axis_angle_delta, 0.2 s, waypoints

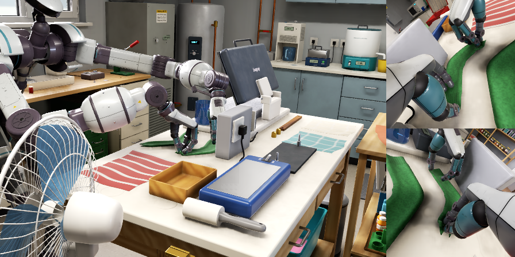R 860 0 901, 1 1 -100, 71 71 1, 0, tips 22 47 154, 31 63 155, 6 60 154. L 901 197 901, 1 -2 -100, -60 80 -2, 44, tips 21 -26 153, 30 -90 154, 6 -90 155. Base. Camera 1574 -1301 1417, -44 85 -28, 88 47 4

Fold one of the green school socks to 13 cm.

right position: 0.0 0.0 -0.4; rotation: 0.47 0.87 -0.14 0.1; thumb: 0.3 3.4 -1.4; index: -0.3 -2.1 -1.0; middle: 0.1 -0.9 -0.5
left position: 0.2 -0.2 -0.6; rotation: -1.00 -0.01 -0.03 0.1; gripper: 3.5; thumb: 0.0 -0.5 0.0; index: 0.0 0.4 0.0; middle: 0.0 0.5 0.0
base: 0.0 0.0 0.0
